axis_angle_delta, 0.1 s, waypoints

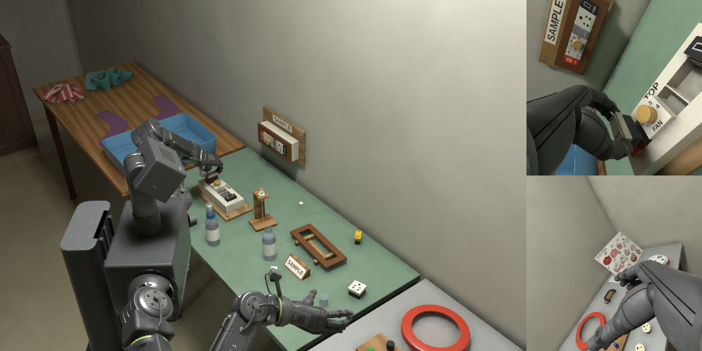R 494 -212 406, 58 72 -37, 75 -65 -9, 81, tips 13 -10 103, 18 89 104, 3 90 105, -11 90 102, -24 88 86. L 116 797 99, -16 33 -93, -81 -58 -6, 40, tips 13 -12 105, 20 -64 105, 5 -65 105, -9 -36 47, -18 -35 43. Base. Camera 384 -1130 1378, -3 83 -56, 100 1 -4

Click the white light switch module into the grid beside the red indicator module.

right position: 0.0 -0.1 0.0; rotation: 0.74 -0.68 0.01 0.1
left position: 0.1 0.0 -0.3; gripper: 2.6; thumb: 0.2 -2.2 -0.5; index: -0.1 1.1 -0.2; middle: 0.0 1.2 -0.3; ring: 0.0 0.0 0.0; little: 0.1 0.1 0.1
base: 0.0 0.0 0.0
